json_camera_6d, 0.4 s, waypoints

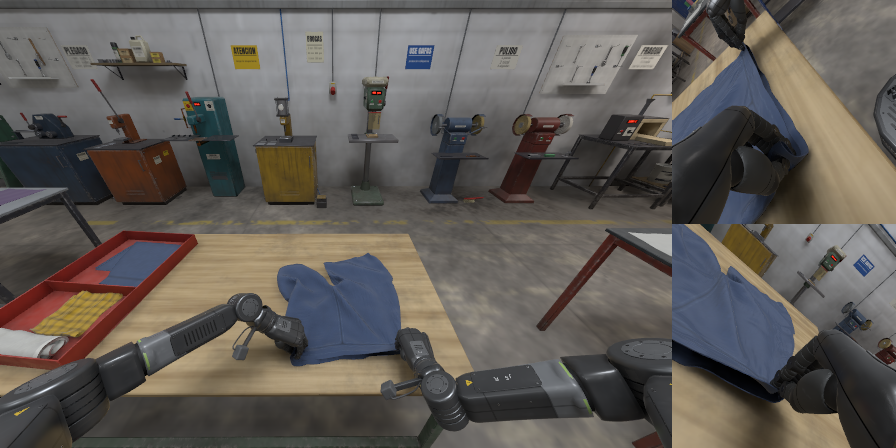R 186 357 650, -1 55 83, -6 -83 55, 0, tips 11 50 122, 22 48 125, 2 54 128, -13 47 122, -28 49 109. L -128 382 662, 0 84 54, -100 1 -1, 0, tips 12 -50 119, 22 -58 126, 2 -58 127, -12 -49 122, -28 -51 109. Base. Camera 1497, 0 -84 -54
{"right": {"position": [0.186, 0.357, 0.650], "rotation": [-0.998, 0.047, -0.037, -0.059, -0.834, 0.549], "gripper": 0.000, "thumb": [0.011, 0.050, 0.122], "index": [0.022, 0.048, 0.125], "middle": [0.002, 0.054, 0.128], "ring": [-0.013, 0.047, 0.122], "little": [-0.028, 0.049, 0.109]}, "left": {"position": [-0.128, 0.382, 0.662], "rotation": [0.011, 0.537, -0.844, -1.000, 0.010, -0.007], "gripper": 0.000, "thumb": [0.012, -0.050, 0.119], "index": [0.022, -0.058, 0.126], "middle": [0.002, -0.058, 0.127], "ring": [-0.012, -0.049, 0.122], "little": [-0.028, -0.051, 0.109]}, "base": [0.000, 0.000, 0.000]}

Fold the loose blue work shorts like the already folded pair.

{"right": {"position": [0.186, 0.357, 0.650], "rotation": [-0.998, 0.046, -0.037, -0.059, -0.833, 0.550], "gripper": 0.000, "thumb": [0.021, 0.084, 0.100], "index": [0.018, 0.025, 0.113], "middle": [0.005, 0.035, 0.118], "ring": [-0.013, 0.048, 0.122], "little": [-0.028, 0.049, 0.109]}, "left": {"position": [-0.135, 0.384, 0.663], "rotation": [0.013, 0.541, -0.841, -1.000, 0.009, -0.010], "gripper": 0.028, "thumb": [0.015, -0.023, 0.124], "index": [0.021, -0.073, 0.125], "middle": [0.004, -0.071, 0.125], "ring": [-0.013, -0.072, 0.122], "little": [-0.028, -0.074, 0.110]}, "base": [0.000, -0.001, 0.000]}
